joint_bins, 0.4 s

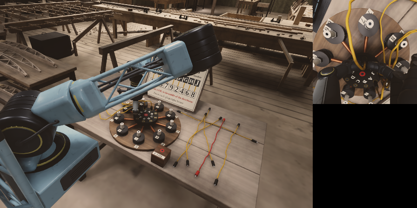R joints 49 67 68 120 100 -59 -147, 620 29 965, 2 3 -100, 85 52 3, 12, tips 0 -19 158, 30 125 157, 0 16 161, -30 124 157. Torso joints 644. Base. Camera -123 -454 1621, 75 35 -56, 46 -88 6

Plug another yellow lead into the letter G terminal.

128 128 128 128 128 128 128 0 128 132 128 128 128 128 128 125 128 128 128 128 128 128 128 128
